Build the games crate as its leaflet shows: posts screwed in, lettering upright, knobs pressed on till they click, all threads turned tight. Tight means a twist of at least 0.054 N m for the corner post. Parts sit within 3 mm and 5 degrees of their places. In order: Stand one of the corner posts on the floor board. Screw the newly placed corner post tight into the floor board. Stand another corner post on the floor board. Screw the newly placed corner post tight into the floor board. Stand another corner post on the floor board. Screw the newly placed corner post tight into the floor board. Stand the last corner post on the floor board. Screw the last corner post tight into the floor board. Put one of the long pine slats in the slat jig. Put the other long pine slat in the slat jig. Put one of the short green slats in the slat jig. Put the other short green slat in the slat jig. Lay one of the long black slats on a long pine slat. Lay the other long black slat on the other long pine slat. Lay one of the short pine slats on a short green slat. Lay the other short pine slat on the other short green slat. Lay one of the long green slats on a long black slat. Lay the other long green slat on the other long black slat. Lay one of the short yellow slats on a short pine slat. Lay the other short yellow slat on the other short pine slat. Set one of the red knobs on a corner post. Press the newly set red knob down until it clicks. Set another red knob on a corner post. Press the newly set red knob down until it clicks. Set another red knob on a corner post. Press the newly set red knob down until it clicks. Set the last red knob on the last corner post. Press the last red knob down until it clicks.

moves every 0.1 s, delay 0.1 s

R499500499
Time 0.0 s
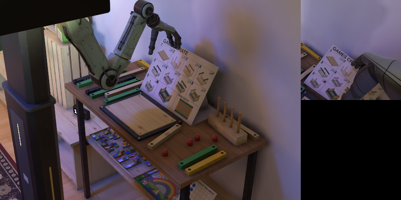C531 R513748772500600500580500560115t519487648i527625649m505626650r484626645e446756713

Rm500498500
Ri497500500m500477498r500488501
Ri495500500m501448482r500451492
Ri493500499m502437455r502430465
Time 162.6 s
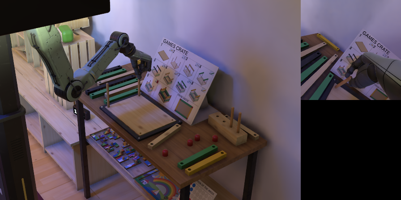C531 R486787777501600500581500559000t509549649i532563650m508554585r486551575e412759693

hold
Ri497496498
Rt508503499i497496497
Ri496495497
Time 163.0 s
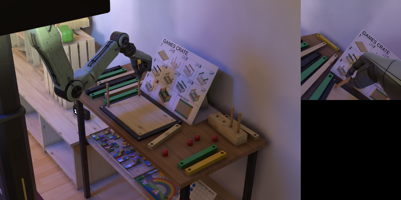C531 R486787777501600500581499559000t511548649i529565651m508554585r486551575e412759693

Rt509504498i496495497
Rt508504498i496494498
Rt509505498
hold
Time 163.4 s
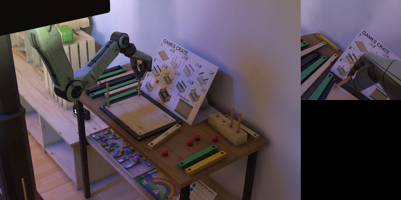C531 R486787777501600500581500559000t515546648i523566650m508554585r486551575e412759693

Rt505496501i499504501
Rt504493501i499507501
Rt504493500i499507500
Rt499496500i502504500
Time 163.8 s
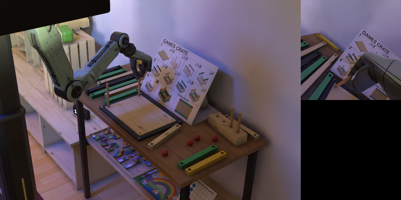C531 R486787777500600500581500559002t518540649i521570651m508554585r486551575e412759693

Rt492501500i507500500
Rt488505500i511496500
Rt489507500i510493500
Rt496507500i505493499
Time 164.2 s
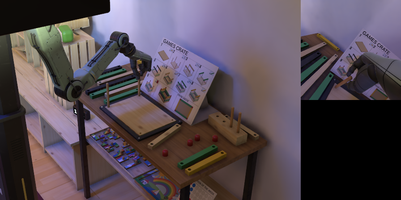C531 R486787777501600500581500559001t509541649i531570651m508554585r486551575e412759693

Rt503508500i499492499
Rt508509499i495491498
Rt509505500i495494499
hold
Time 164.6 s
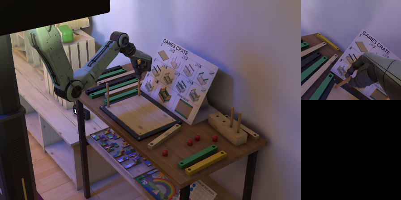C531 R486787777501600500581500559000t510549649i531563651m508554585r486551575e412759693

Rt507503499i498496498
R500502500t507504499i497495498
Rt508504498i496495497
Rt509504498i496495497
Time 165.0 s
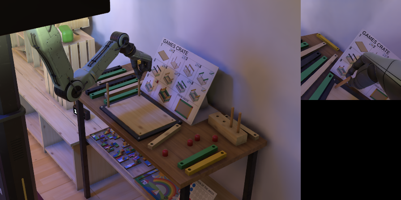C531 R486787777501600500581500559000t512548649i528565651m508554585r486551575e412759693

Rt508503498i497495497
Ri497495498
Rt508505499
Rt505496501i498503501
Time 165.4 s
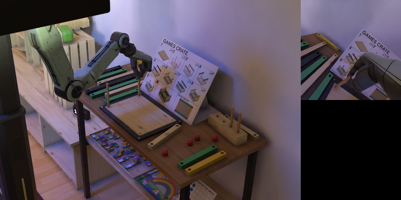C531 R486787777501600500581500559000t516546648i523566650m508554585r486551575e412759693

Rt504494501i499505501
Rt504492500i499507500
Rt501496500i501505500
Rt495499500i506502500
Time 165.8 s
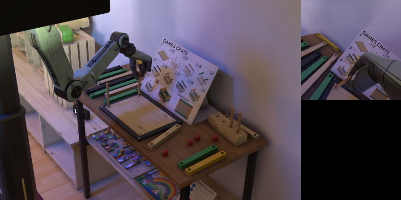C531 R486787777501600500581500559004t519539649i521571650m508554585r486551575e412759693

Rt489504500i510497500
Rt488507500i511494500
Rt492508500i506493500
Rt500508500i500493499
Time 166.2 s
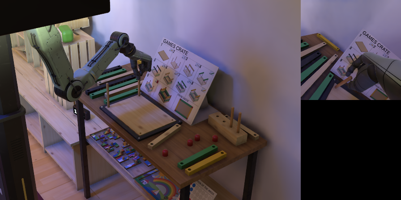C531 R486787777501600500581500559000t507542649i533568651m508554585r486551575e412759693

Rt507509499i496492498
Rt509508499i495491498
Rt508504500i497495499
Rt506502500i497496498
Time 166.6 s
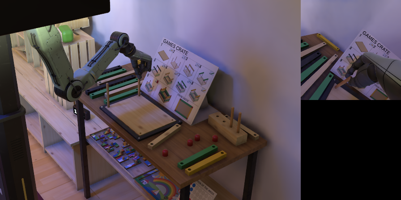C531 R486787777501600500581500559000t511550649i530563651m508554585r486551575e412759693

Rt506502499
Rt507503499i496496498
Rt508503499i496495498
Rt508503499i496495498
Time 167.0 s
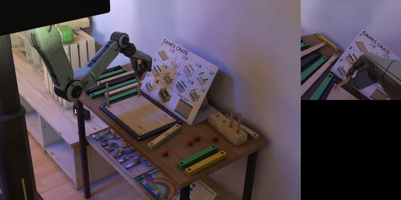C531 R486787777501600500581499559000t514549649i527565651m508554585r486551575e412759693

Rt508503498i497495497
Rt508504498i498495498
Rt508505498
Rt504495501i499504501
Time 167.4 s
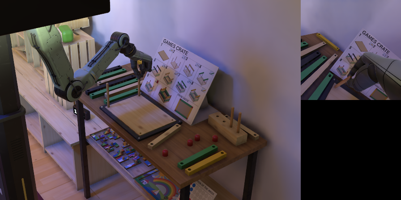C531 R486787777501600500581500559000t516546648i522565650m508554585r486551575e412759693

Rt504492501i499508501
Rt503492501
Rt498497500i503504500
Rt491502500i508499500
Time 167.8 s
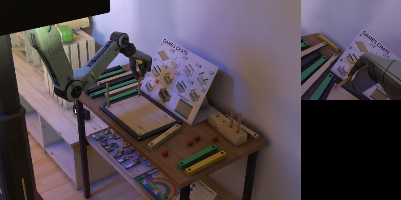C531 R485787777501600500581500559005t519538649i521572651m508554585r486551575e412759693

Rt488506500i511495500
Rt490507500i509493500
Rt497507500i503493499
Rt504508499i497492498
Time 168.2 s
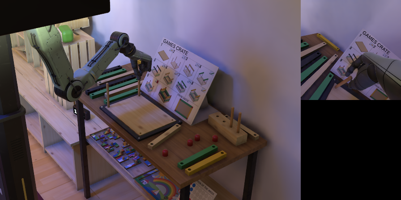C531 R486787777501600500581500559000t506544649i534567651m508554585r486551575e412759693

Rt508509499i495491498
Rt508505500i496495499
Rt507502500
Ri498496498
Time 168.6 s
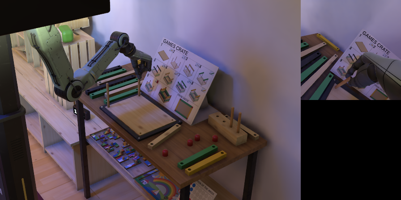C531 R486787778501600500581499559000t510548649i530563651m508554585r486551575e412759693

Rt507503499i497496498
Rt508504498i496495497
Rt509504498i496495497
Rt509504498i497495497
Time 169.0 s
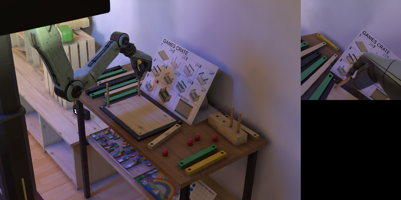C531 R486787777501600500581500559000t513547649i526565650m508554585r486551575e412759693

Rt509505498i498494498
hold
Rt505496501i498503501
Rt505494501i499506501
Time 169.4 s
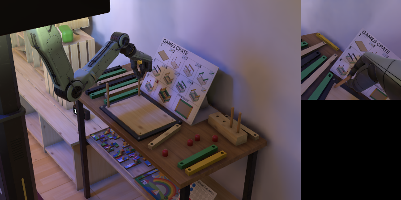C531 R486787777501600500581500559000t516545648i523565650m508554585r486551575e412759693

Rt505493501i499508501
Rt500496500i501505500
Rt493500500i506501500
Rt488504500i510496500
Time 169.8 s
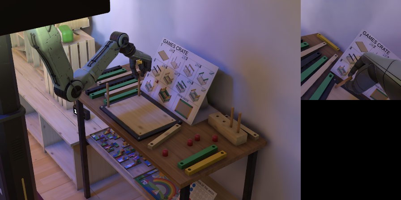C531 R485787777501600500581500559006t518538649i522573651m508554585r486551575e412759693

Rt489507500i511493500
Rt494508499i506493499
Rt502508499i500493498
Rt507509499i495492498
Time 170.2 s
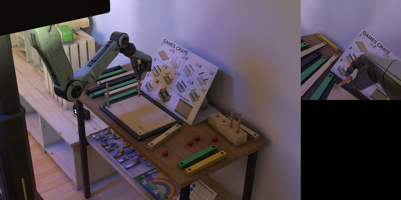C531 R486787777501600500581500559000t506545649i534565650m508554585r486551575e412759693

Rt508508499i495492498
Rt507504500i497495499
Rt506502500i498496499
Rt507502499i497496498
